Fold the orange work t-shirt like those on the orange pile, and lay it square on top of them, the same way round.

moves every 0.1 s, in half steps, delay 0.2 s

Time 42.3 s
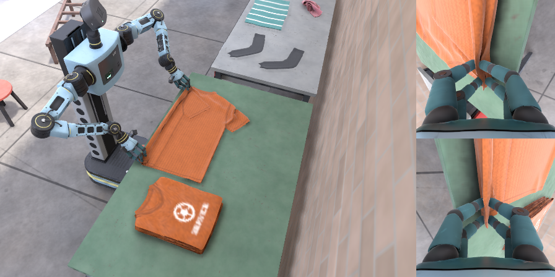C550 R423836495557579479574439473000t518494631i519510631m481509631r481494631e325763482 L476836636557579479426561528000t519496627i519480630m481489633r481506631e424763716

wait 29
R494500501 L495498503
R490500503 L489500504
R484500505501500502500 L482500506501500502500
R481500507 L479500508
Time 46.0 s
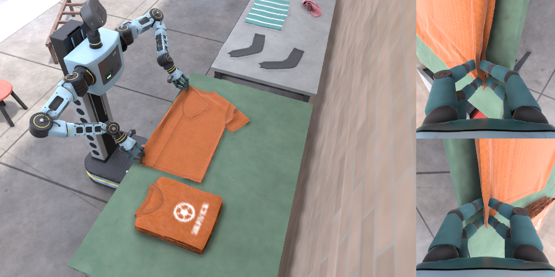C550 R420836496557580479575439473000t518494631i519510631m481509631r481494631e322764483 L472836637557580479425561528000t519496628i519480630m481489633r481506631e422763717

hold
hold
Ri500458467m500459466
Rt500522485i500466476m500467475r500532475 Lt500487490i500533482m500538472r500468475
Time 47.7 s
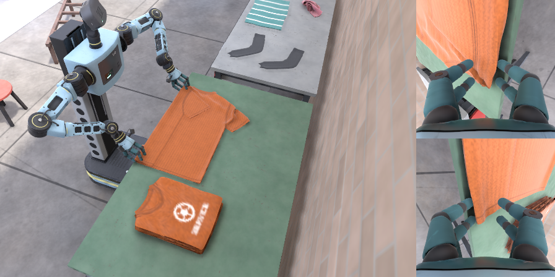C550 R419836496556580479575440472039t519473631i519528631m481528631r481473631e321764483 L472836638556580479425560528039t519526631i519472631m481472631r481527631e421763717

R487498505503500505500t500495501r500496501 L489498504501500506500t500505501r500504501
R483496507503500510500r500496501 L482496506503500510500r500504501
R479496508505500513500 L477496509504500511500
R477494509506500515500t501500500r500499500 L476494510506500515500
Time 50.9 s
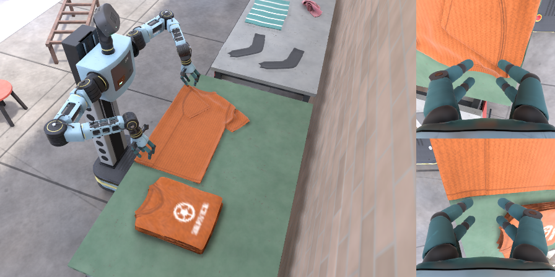C550 R437816483523597491591476466040t519472631i519528631m481528631r481472631e352760466 L490816625522597491409524533040t519528631i519472631m481472631r481528631e448757700

B559486500
B557487500
B553488500
B547489500
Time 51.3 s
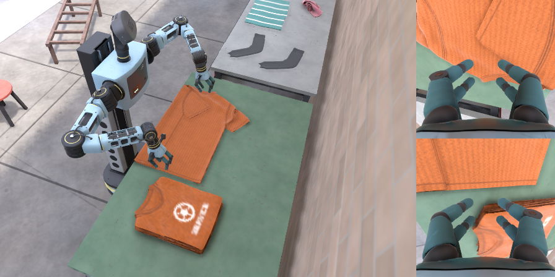C550 R460817469522597492591476466040t519472631i519528631m481528631r481472631e374760452 L512816610522597491409524534040t519528631i519472631m481472631r481528631e470757686

L495498503 B541491500
B533493500
B523495500
B513496500
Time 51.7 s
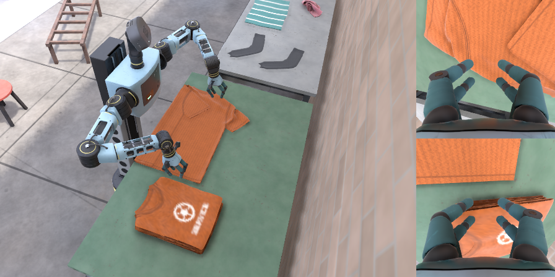C550 R475817459522597492591476466040t519472631i519528631m481528631r481472631e389760442 L527816600522597491409524534040t519528631i519472631m481472631r481528631e485757676

hold
hold
hold
hold
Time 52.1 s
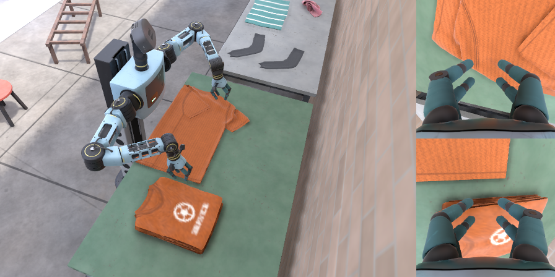C550 R477816457523597491591476466040t519472631i519528631m481528631r481472631e392760440 L530816598523597491409524534040t519528631i519472631m481472631r481528631e488757674

hold
hold
hold
hold
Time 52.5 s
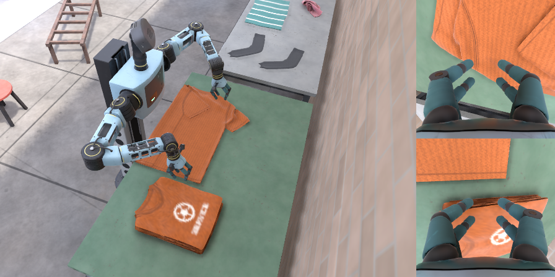C550 R478816457522597492591476466040t519472631i519528631m481528631r481472631e392760440 L530816598522597491409524534040t519528631i519472631m481472631r481528631e488757674

R502500503501500502500t500501500i500498500m500498500r500503500 L506500494501500502500t500503500i500497500m500497500r500503500
R510502506t500505499i500493499m500492499r500508498 L518500487
R517504509501500506500t500502500i500497500m500497500r500503500 L533502476503500505500
R523504512502500508500t500499500i500501500m500501500r500498500 L544502468502500508500
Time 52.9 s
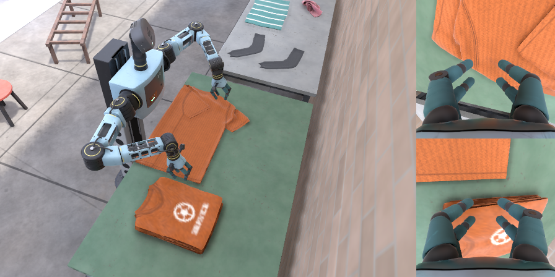C550 R478816457522597492591477466037t519473631i519526631m481526631r481475631e393760439 L531816598522597492409523534044t519530631i519470631m481470631r481530631e490757673

R531506517503500510500 L558504457503500510500
R536506518504500511500 L568502449503500510500
R540508521504500511500 L576504444503500510500
R543508522504500511500 L578504443504500511500e565488413
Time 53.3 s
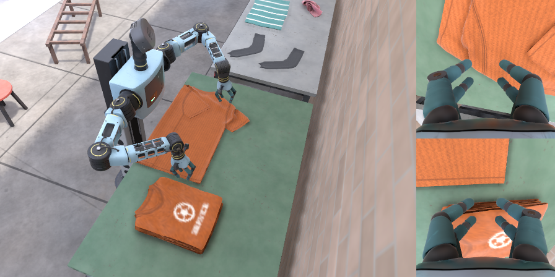C550 R483818460517598493592482465038t519473631i519526631m481526631r481473631e402757438 L540817591516598494408517534045t519531631i519469631m481469631r481531631e499754664

R543508522504498511500 L580504442504500511500e561490407
R543508522504498511500 L579504440504500511500e555494403
R541508523504500511500 L579504440504500511500e549498397
R541508523504500511500 L580502442503500510500
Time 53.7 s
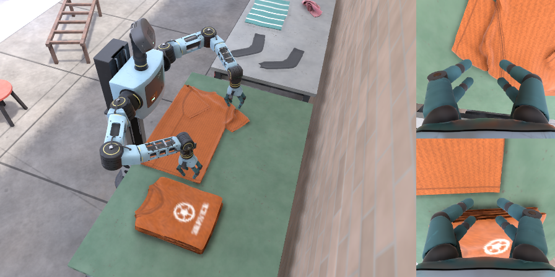C550 R490819463509599496593490466038t519473631i519527631m481527631r481473631e414755438 L553818582509600497407509534045t519531631i519469631m481469631r481531631e509753649

R537506520506500510500 L572502449503500510500
R533506518505500509500 L562502455502500508500
R524504514504500507500 L547502466
R518502511 L533502474501500502500
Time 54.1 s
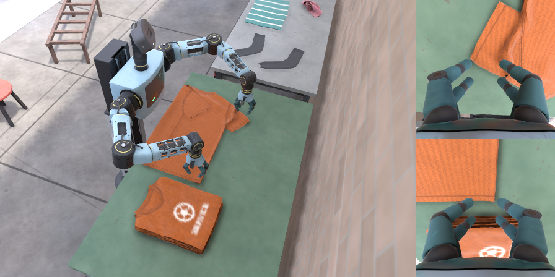C550 R497821466503600499594497465038t519473631i519527631m481527631r481473631e424754439 L565819573501600499406502534045t519531631i519469631m481469631r481531631e516754633

R509500508501500502500 L520500486
R503500505 L509498492
L502498499
L500498500500500500500
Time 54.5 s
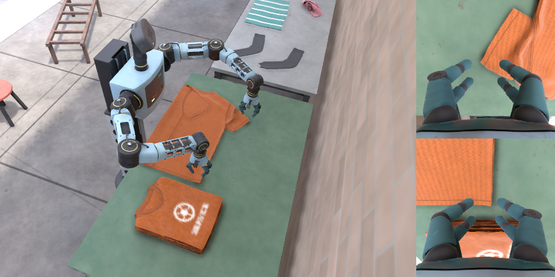C550 R499821467500600500594500465038t519473631i519527631m481527631r481473631e428754440 L569819569500600500406500534045t519531631i519469631m481469631r481531631e517755626

hold
hold
hold
R498508501 L493512504
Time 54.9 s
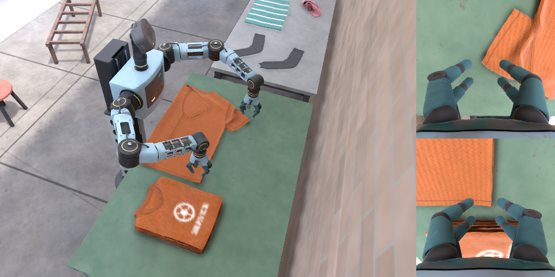C550 R499821467501600500594499465038t519473631i519527631m481527631r481473631e428754440 L570819569500600500406500534045t519531631i519469631m481469631r481531631e517755625

R498520501 L489524504
R498538501 L485544506
R498552501501500502500e514508504 L482558508
R498560501e516510504 L479568508
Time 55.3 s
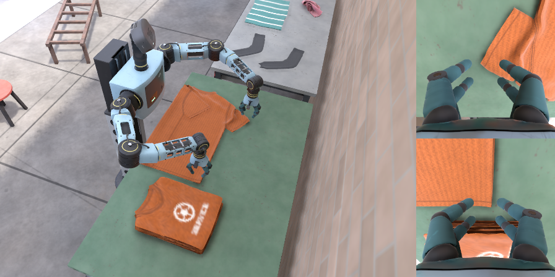C550 R499824467501600500594499465038t519473631i519527631m481527631r481473631e428755440 L569823570500600500406500534045t519531631i519469631m481469631r481531631e517757626

R497560502e516516504 L477570509
R497552502 L479560508
R497542502 L482548506
R498526501 L489528504
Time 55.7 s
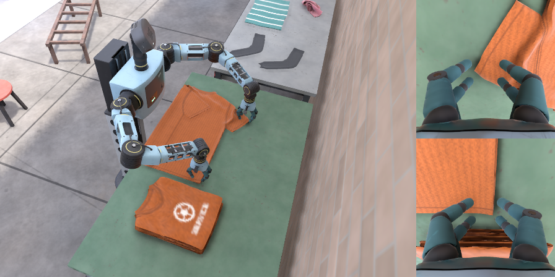C550 R499834467499600500594501465038t519473631i519527631m481527631r481473631e430757441 L566834571500600500406500534045t519531631i519469631m481469631r481531631e517761628

hold
R498504501500498500500
L498500501
hold
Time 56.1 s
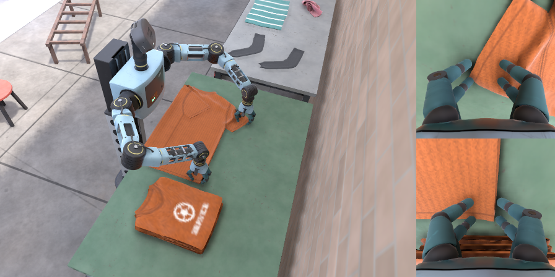C550 R499837467500600500594501465038t519473631i519527631m481527631r481473631e431758441 L564837571500600500406500534045t519531631i519469631m481469631r481531631e517762628

R498498501
L498500501
R498500501 L498502501
R498504501 L498504501
R498506501 L498506501
R498506501 L497506502
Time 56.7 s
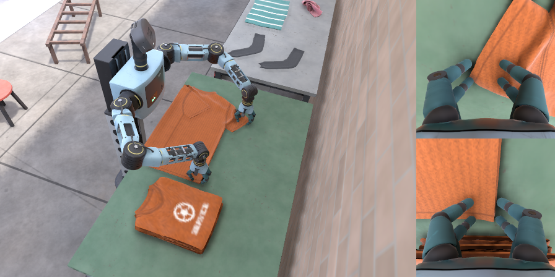C550 R499838467499600500594501466038t519473631i519527631m481527631r481473631e431759441 L564838571500600500406500534045t519531631i519469631m481469631r481531631e517763628

R498506501 L497508502
L497508502
R498504501 L498508501
R498506501
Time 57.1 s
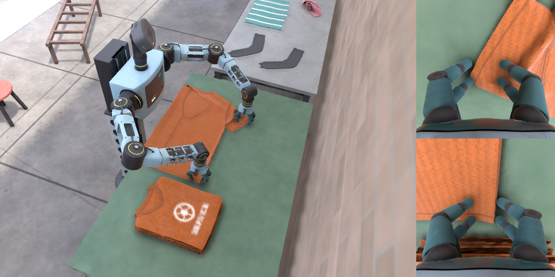C550 R499839467499600500594501466038t519473631i519527631m481527631r481473631e431759441 L564839571500600500406500534045t519531631i519469631m481469631r481530631e517763628

L498506501
hold
Rt500500501 Lt500501501m500500501r500502501
R498502501 Lt500502501
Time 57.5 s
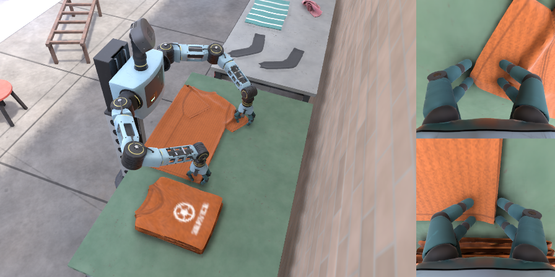C550 R499839467499600500594501466038t519473631i519527631m481527631r481473630e432759441 L564839571500600500406500534045t519530631i519469631m481469631r481530631e517763628

Rr500499501
hold
L498506501
Rt500505500i500496500m500496500r500504500 Lt500495500i500505500m500506500r500496500
Rr500505500 L498504501r500495500
Rt500506499i500496500m500496500 Lt500495500i500505500r500495500
R500504500t500506499i500496500m500496500r500505500 Lt500495500i500505500m500506500r500495500
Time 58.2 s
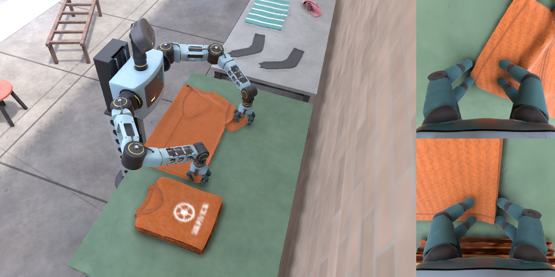C550 R499839468499600501594501466032t519476631i519524631m481524631r481475631e432759441 L564839571500600500406500534040t519528631i519472631m481472631r481529631e517763628

Rt500505500i500496500m500496500r500505500 Lt500495500i500505500m500506500r500495500
R500504500t500504500i500496500m500496500 Lt500495500i500505500m500506500r500495500
Rt500504500i500496500m500496500r500504500 Lt500495500i500505500m500506500r500495500
Rt500505500i500496500m500496500r500504500 Lt500495500i500505500m500506500r500495500
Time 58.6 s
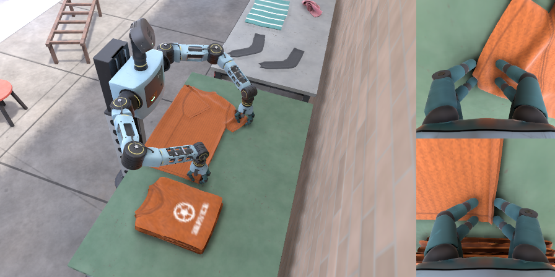C550 R499839468499600500594501466023t519481631i519520631m481520631r481480631e432759441 L564839571500600500406500534029t519523631i519478631m481478631r481524631e517763628

Ri500496500m500496500r500504500 Lt500495500i500505500m500506500r500495500
Rt500505500i500496500m500496500r500504500 Lt500495500i500505500m500506500r500495500
Rt500505500i500496500m500496500r500504500 Lt500495500i500505500m500506500r500495500
Rt500505500i500496500m500496500r500504500 Lt500495500i500505500m500506500r500495500
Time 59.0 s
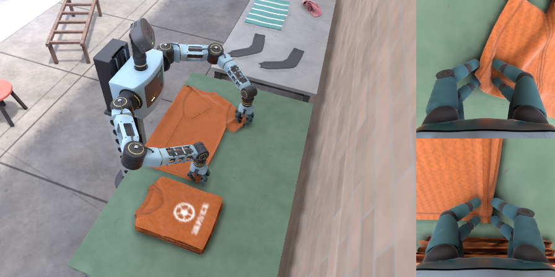C550 R499839468499600501594501466014t519486631i519516631m481516631r481483631e432759441 L564839571500600500406500534018t519518631i519483631m481485631r481519631e517763628

Rt500505500i500496500m500501500r500499500 Lt500495500i500505500m500506500r500495500
Rt500505500i500496500 Lt500495500i500505500m500506500r500495500
Rt500505500i500501500r500497501 Lt500495500i500505500m500506500r500495500
Rt500501500i500499500m500499500r500500501 Lt500495500i500505500m500506500r500495500
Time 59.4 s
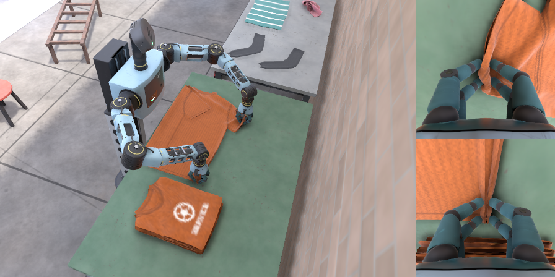C550 R499839468499600501594501466005t519491631i519512631m481515631r481485630e431759441 L564839571500600500406500534007t519512631i519489631m481491631r481514631e517763628

Rt500511494i500481491m500481492r500517493 Lt500495500i500505500m500506500r500495500
Rt500521487i500465479m500466480r500533481 Lt500494500i500505500m500506499r500494500
Rt500528481i500459468m500461471r500538472 Lt500497499i500506499m500502499r500498499
R500504500m500465473 Lt500499499i500507499
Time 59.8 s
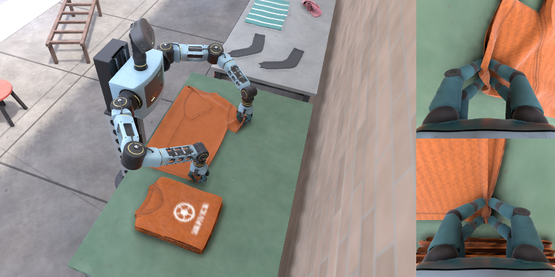C550 R499839468499600501594501466001t519493630i519510630m481508628r481491629e431759441 L564838571500600500406500534000t519509632i519492632m481494633r481513632e517763628

Lt500486493i500519490m500520489r500480491
Ri500461469 L498504501t500475486i500533477m500535476r500465479
L498504501t500467477i500542462m500543462r500456465
Lt500468478i500542463r500456466
hold
L498506501
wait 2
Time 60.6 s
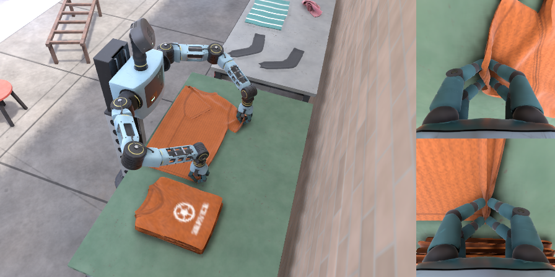C550 R499839467500600501594501466000t519493630i519510630m481507628r481492628e431759441 L564839571500600500406500534000t519508631i519494632m481496631r481512631e517763628

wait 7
L498504501
hold
hold
L498506501
hold
hold
hold
R502504499 L506506499
R507504496 L512504497500502500500
R513502495497502499500 L521504492
R518500492 L531502489
R521498492 L539498487499500498500
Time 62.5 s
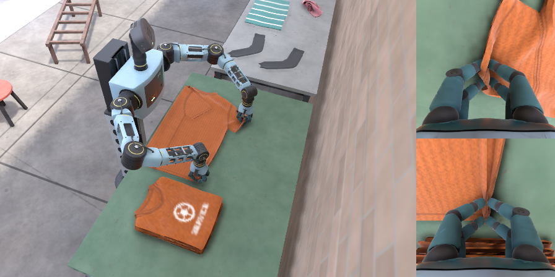C550 R499839467500600501594501466000t519493630i519510630m481507628r481492628e432759442 L565839571500600500406500535000t520507631i519493632m481496631r481512631e517764626

R523496491499500498500 L541492488
R523492491498500497500 L540486486498500497500
R520488491497500495500 L536478486
R515486494496500493500 L526472489499500494500
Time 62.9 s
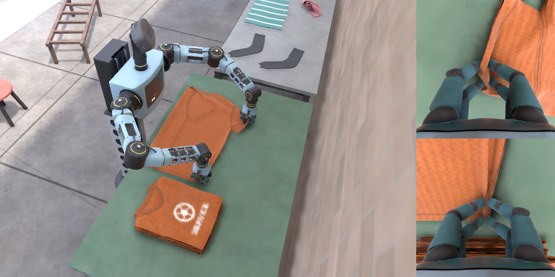C550 R503839466500600500594500465000t519493630i519510630m481507628r481492628e434759442 L571838569500600500406500535000t520507631i519493632m481496632r481512631e517765619

R508486498498502492500 L516466495499500494500
R500484500497500490500 L503458498498500492500
R495484503496500489500r500534474 L493448504498500492500
R489482504495500487500 L485438506497500490500
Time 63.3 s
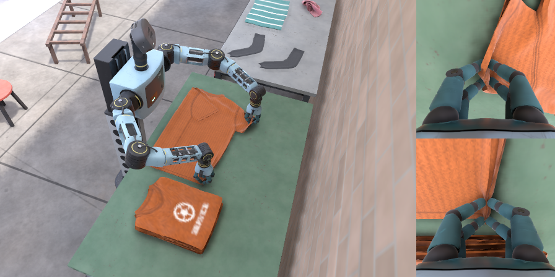C550 R506837464503600498594496465000t519493630i519510630m481507628r481492628e434759442 L576834567503600499406503535000t520507631i519494632m481496632r481512631e518763617

R485482506495500487500e481498495 L478434510497500490500e496460549
R481482507494500485500e469494490 L472432512496500489500
R479484508495500484500e463494489 L468436512495500491500r500457466
R476486510494500482500 L459440517495500491500
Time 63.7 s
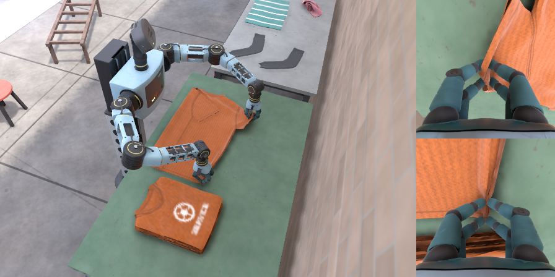C550 R504834465510599495593488465000t519493630i519510630m481507628r481492628e429758441 L574824567508600498407509535000t520507631i519494632m481496632r481512631e517757626

R474486511494500482500 L451442519497500490500
R474488511494500485500 L446448522497500490500
R474488511495500487500 L443454521498500492500
R476490510496500489500 L449462520497500495500
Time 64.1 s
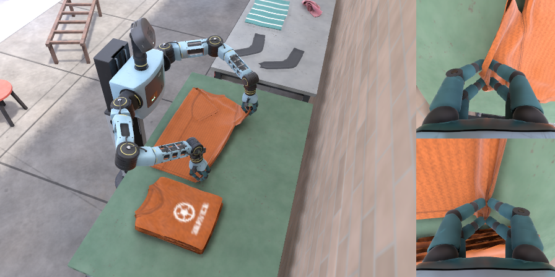C550 R501832466520598492592478466000t519494630i519510630m481507628r481492628e422757439 L568814570514599495407515535000t520507631i519494632m481496632r481512631e515752636

R477492509496500489500 L454470517498500497500
R482494508497500490500 L462476515498500497500
R485496506 L470482513
R490498503500500496500 L482488508
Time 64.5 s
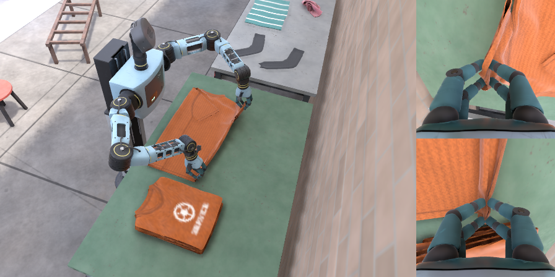C550 R497830467527596489590471467000t519494630i519510630m481507628r481492628e417758438 L560808573518598493408520535000t520507631i519494632m481496632r481511631e512750644

L489494504
hold
R498498501
hold
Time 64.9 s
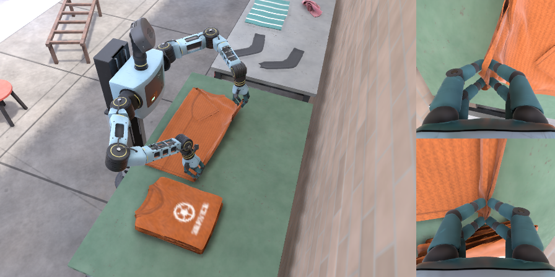C550 R496830468529595489589469467000t519494630i519510630m481507628r481492628e415758438 L557806574519598493408520535000t520507631i519494632m481496632r481511631e511749646

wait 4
R500500500
R502500499 B498500500
R506500499 B496500500
R508498498 B495500500
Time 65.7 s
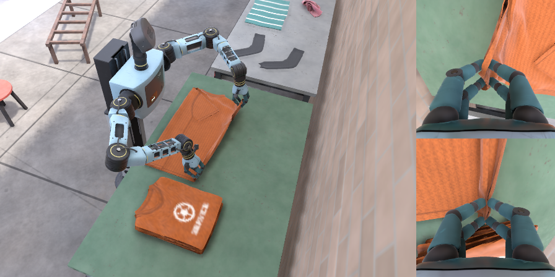C550 R496830468529595489589469467000t519494630i519510630m481507628r481492628e415758438 L557807574519598493408520535000t520507631i519494632m481496632r481511631e511749646

R512498497 B494500500
R516498495 B493500500
R519498493 B491500500
R521498492 B490500500
